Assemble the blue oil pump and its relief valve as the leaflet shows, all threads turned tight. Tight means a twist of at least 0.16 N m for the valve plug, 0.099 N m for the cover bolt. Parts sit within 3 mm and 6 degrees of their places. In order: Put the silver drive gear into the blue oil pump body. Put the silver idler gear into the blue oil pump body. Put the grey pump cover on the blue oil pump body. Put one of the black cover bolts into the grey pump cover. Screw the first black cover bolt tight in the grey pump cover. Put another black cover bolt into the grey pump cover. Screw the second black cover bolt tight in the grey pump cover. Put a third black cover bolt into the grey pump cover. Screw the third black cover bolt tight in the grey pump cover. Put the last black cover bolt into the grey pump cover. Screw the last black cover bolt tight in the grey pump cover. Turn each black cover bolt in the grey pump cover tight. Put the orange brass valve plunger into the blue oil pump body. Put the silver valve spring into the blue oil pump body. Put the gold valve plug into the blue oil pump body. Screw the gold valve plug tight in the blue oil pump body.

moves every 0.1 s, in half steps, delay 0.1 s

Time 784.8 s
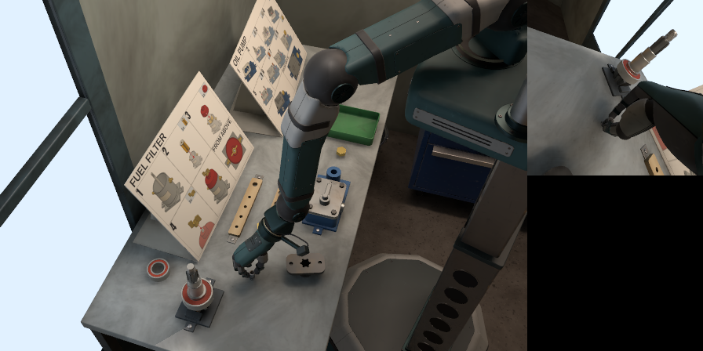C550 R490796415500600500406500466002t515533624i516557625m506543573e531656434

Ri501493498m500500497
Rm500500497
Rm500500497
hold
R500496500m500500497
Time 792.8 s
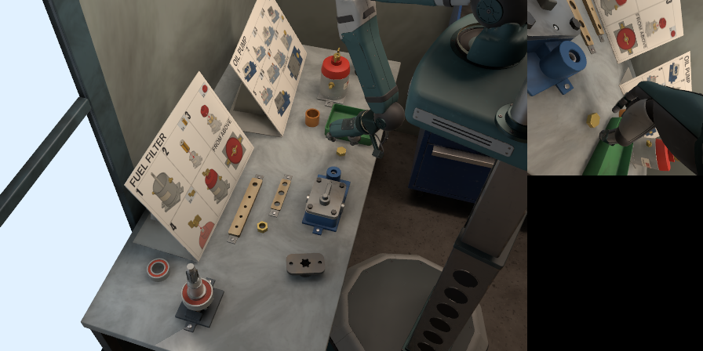C550 R556789518511591541403500526026t515518625i515575625m507544574e550661520

R498542499503496499500
R500536500
R500526500
R501514498
hold
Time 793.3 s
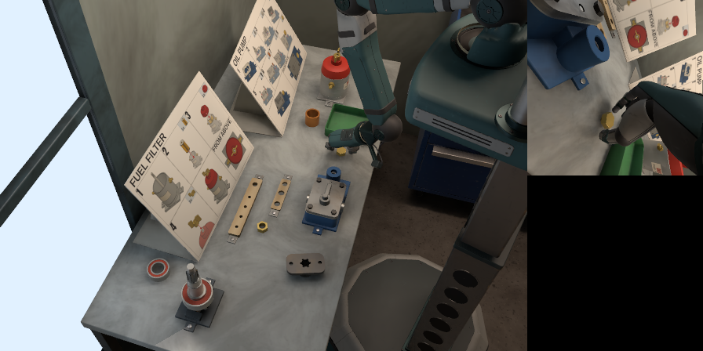C550 R555797518511590542403500525026t515518625i515575625m507544574e552668518

hold
hold
Rt500506500i500495500
hold
Rt500506500i500495500
Rt500505500i500494500
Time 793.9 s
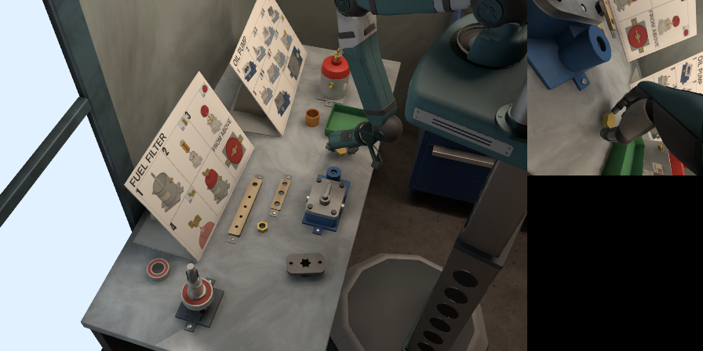C550 R555797518511590542403500525018t515524625i515571626m507544574e552668518

Rt500505500i500494500
Rt500505500i500494500
Rt500501500i500498500
Rt500504499i501495499m500500499
Rt500508497i501491497m500500497
Rt501510497i502490497
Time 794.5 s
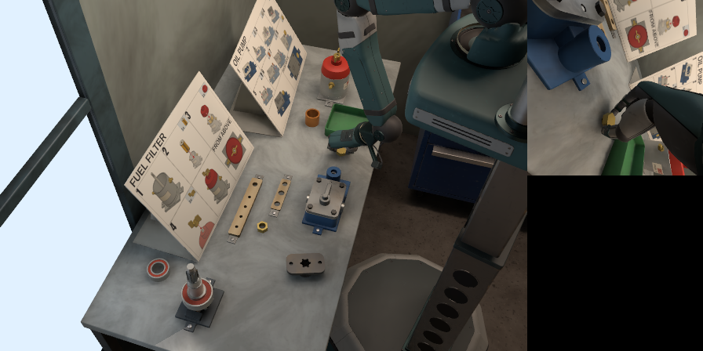C550 R555797518511590542403500525012t515527625i515566626m507544574e552668518

Rt501511497i501490497m500500497
Rm500500497
Rm500500497
Rt501510498m500500497
hold
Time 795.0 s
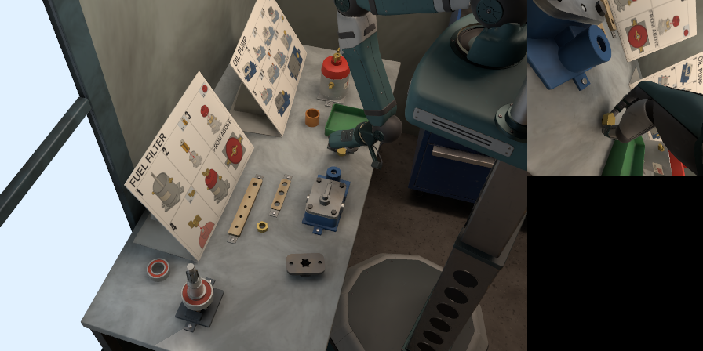C550 R555797518511590542403500525012t515528624i515565625m507544568e552668518

R500488500m500500497
R500466500
R497446489500496500500m500500497
R491434466500488500500
R483440437500476500500m500501498
